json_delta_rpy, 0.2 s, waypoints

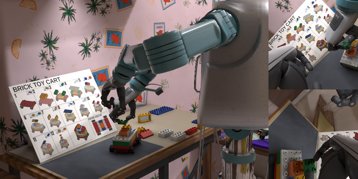R 416 140 119, 18 -15 -97, 61 79 -1, 15, tips 17 25 107, 17 67 108, 6 45 63. L 381 280 205, 0 0 -100, -94 34 0, 17, tips 17 -24 107, 17 -69 108, 6 -44 74. Base. Camera -195 1429 585, 39 -89 -23, -92 -39 -2

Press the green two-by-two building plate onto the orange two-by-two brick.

{"right": {"position": {"x": -3.0, "y": 2.8, "z": -6.0}, "rotation": {"roll": 0.2, "pitch": -0.1, "yaw": 0.1}, "grip": 0.00, "thumb": {"thumb_x": 2.3, "thumb_y": 19.1, "thumb_z": -8.5}, "index": {"index_x": 3.3, "index_y": -17.6, "index_z": -9.0}, "middle": {"middle_x": 0.0, "middle_y": 0.0, "middle_z": -0.1}}, "left": {"position": {"x": 0.2, "y": -0.6, "z": 0.5}, "rotation": {"roll": -0.5, "pitch": 0.0, "yaw": -0.5}, "thumb": {"thumb_x": 0.1, "thumb_y": -0.4, "thumb_z": 0.0}, "index": {"index_x": 0.0, "index_y": -0.1, "index_z": 0.0}, "middle": {"middle_x": 0.0, "middle_y": -0.1, "middle_z": -0.7}}}
